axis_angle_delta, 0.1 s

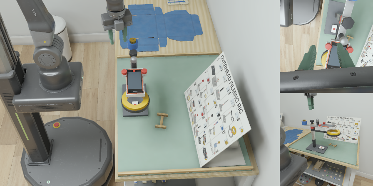R 365 -68 409, 0 0 -100, 97 26 0, 42. Base. Camera 411 -1125 1285, 2 66 -75, 100 -4 -1

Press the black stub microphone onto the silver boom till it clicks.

done
